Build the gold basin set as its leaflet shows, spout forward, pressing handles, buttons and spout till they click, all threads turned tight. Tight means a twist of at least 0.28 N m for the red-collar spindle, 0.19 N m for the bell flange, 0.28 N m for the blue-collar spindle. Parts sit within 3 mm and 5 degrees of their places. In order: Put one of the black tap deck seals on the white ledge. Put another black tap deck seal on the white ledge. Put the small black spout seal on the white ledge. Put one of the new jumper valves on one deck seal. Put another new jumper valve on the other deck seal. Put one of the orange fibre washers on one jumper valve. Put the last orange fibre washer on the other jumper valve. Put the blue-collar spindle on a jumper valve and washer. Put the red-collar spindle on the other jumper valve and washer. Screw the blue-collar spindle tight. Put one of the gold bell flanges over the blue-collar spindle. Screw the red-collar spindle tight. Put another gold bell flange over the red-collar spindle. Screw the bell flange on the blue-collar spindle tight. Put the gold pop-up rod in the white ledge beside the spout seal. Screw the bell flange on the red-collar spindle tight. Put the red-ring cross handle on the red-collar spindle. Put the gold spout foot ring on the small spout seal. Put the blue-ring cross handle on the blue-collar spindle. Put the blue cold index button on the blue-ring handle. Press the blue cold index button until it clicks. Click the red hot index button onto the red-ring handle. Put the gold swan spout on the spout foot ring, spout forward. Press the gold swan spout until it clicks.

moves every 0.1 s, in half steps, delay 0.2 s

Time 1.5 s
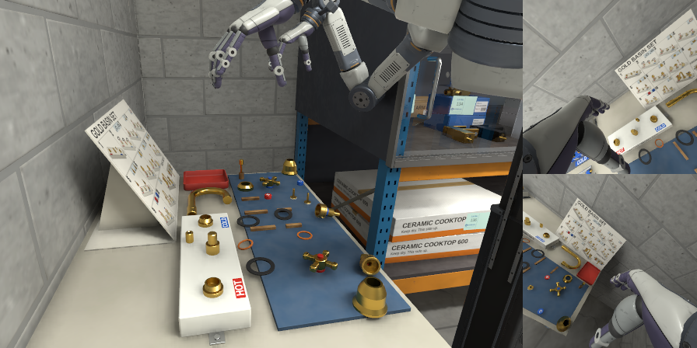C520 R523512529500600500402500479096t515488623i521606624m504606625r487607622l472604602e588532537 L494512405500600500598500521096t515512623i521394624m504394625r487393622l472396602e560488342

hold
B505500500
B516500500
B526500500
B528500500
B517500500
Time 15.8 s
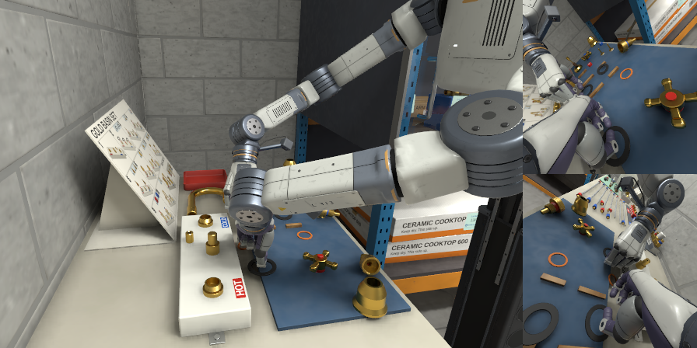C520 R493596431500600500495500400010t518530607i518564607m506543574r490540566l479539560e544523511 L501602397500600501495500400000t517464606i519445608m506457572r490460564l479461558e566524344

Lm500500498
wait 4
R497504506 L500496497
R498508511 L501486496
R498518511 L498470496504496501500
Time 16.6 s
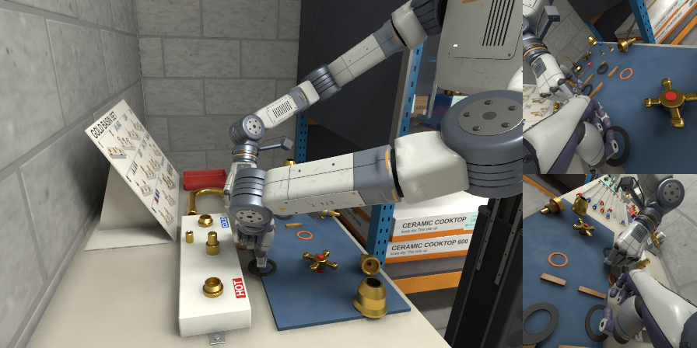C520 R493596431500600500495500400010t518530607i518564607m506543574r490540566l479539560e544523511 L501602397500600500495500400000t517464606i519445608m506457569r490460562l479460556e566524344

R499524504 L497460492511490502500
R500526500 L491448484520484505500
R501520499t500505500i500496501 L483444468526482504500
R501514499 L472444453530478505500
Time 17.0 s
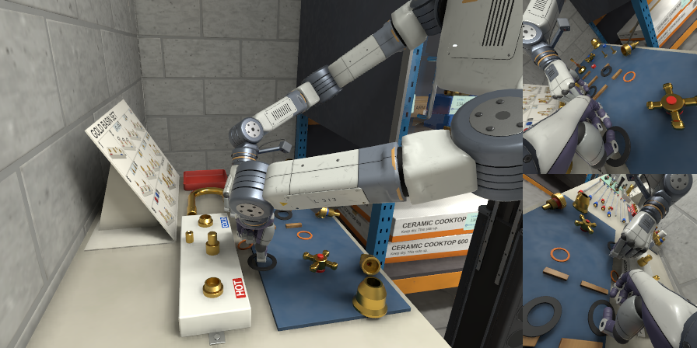C520 R492599432500600500495500400010t518530607i518564607m506543574r490540566l479539560e545525510 L501597396499600503498503400000t517464607i519445608m506457569r490460562l479460556e567523339

R503512500i500496501 L466450445532478507500
R503512500i501496501 L461460441533476508500
R503506500t500501500i501495500 L458466439534476507500
Rt500502500i501495500 L457474434534474507500
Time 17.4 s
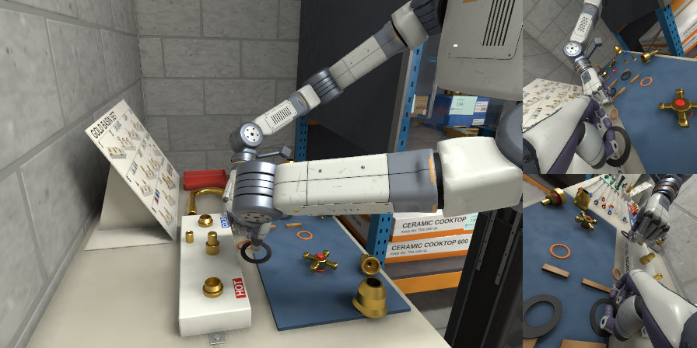C520 R492602432500600500495500400003t518534607i518560608m506543574r490540566l479539560e546526509 L495585388492597524513525404000t517464607i519445608m506457569r490460562l479460556e574524330

Rt500502500i500500499 L457478432533474508500
Rt500503500 L457486434532476507500
Rt500503500 L458492439530478505500
L465500450527480506500
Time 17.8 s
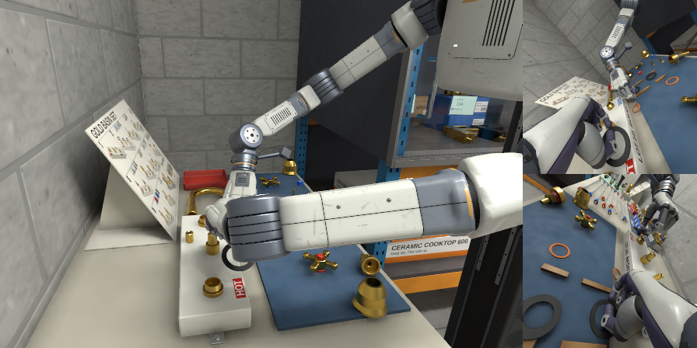C520 R492602432500600500495500400000t518536607i519557608m506543574r490540566l479539560e546526509 L487580377483589541525544414000t517464607i519445608m506457569r490460562l479460556e576526329

Rt500504499 L474506460523482504500
Rt500504499 L486508480513488504500
hold
Rt500501498i500498499m500500499r500500499l500500499
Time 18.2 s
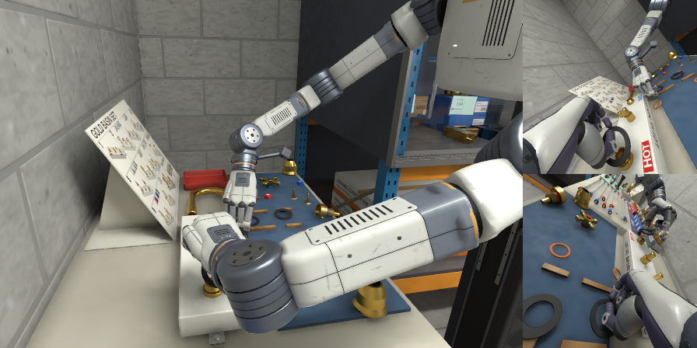C520 R492602432500600500495500400000t518539607i518558608m506543574r490540566l479539560e546526509 L480579367473579554534561429000t517464607i519445608m506457569r490460562l479460556e572525335

Rm500500497r500500498l500500498 L500500500500500500500
Rt500500499r500500497l500500497
Rm500500497
hold
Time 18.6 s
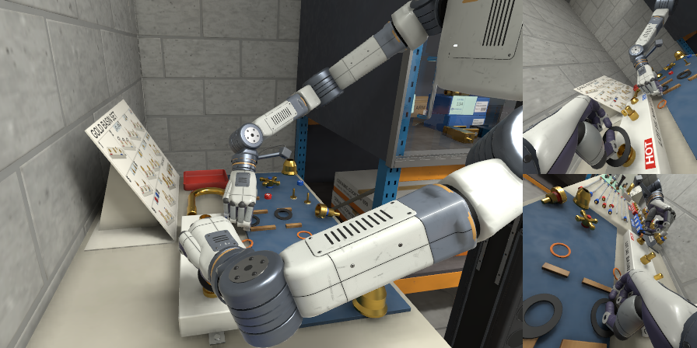C520 R492602432500600500495500400000t517539606i518558608m506543573r490540565l478539559e546526509 L480580366471578556535563431000t517464607i519445608m506457569r490460562l479460556e571525336

R504500501m500500498r500501498l501501499 L499502501500500503500
R504492501 L497504503499498510500
R501478501497500500500 L497510503499496513500
R501464501492500500500l500500499 L500518503
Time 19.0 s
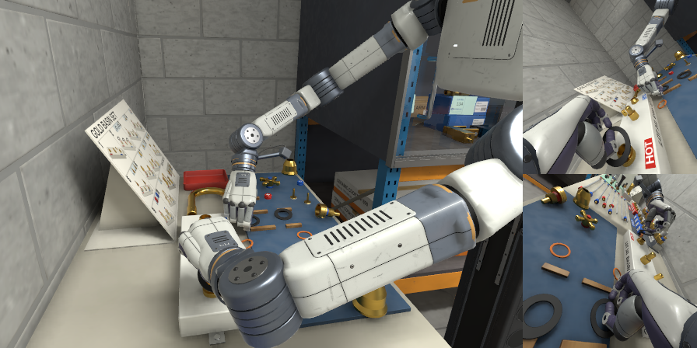C520 R492602432500600500495500400000t517539606i518558607m506543570r490540563l479539557e546526509 L479580366470578556535563431000t517464607i519445608m506457569r490460562l479460556e571525336

R494450497483500501500 L501522501
R484442491475500501500 L499520501
R468440482466500502500 L499516499
R456444474460498502500 L499510501
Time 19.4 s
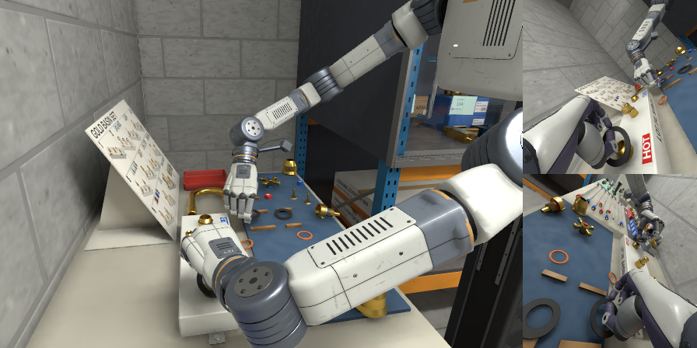C520 R492596432500600495495495400000t517539606i518558607m506543570r490541562l479540556e546525512 L479583366465576555533565431000t517464607i519445608m506457569r490460562l479460556e570526338

R449450467459500504500 Lt500499499i500501499
R445458462459500504500 L500502500t501500500i500501500
R443468459459500504500 Lt500502500i500498500
R438478458459500504500 Lt500505500i499495500
